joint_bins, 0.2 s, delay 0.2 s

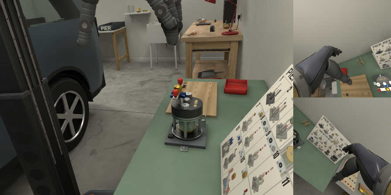R joints 93 49 -53 121 60 -100 1, 370 -394 1247, 0 0 -100, 100 0 0, 96, tips 15 -12 123, 21 106 124, 4 106 125, -13 107 122, -28 104 102. L joints -45 78 36 75 -50 -98 -6, 594 21 1373, 0 0 -100, -100 0 0, 96, tips 15 12 123, 21 -106 124, 4 -106 125, -13 -107 122, -28 -104 102. Torso joints 817. Base. Camera 428 -681 1288, -12 90 -42, 99 10 -8

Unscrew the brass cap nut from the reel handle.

128 128 128 128 128 128 128 255 128 128 128 128 128 128 128 128 128 128 128 128 128 128 128 128 128 128 128 128 128 128 255 128 128 128 128 128 128 128 128 128 128 128 128 128 128 128 128 136 117 129
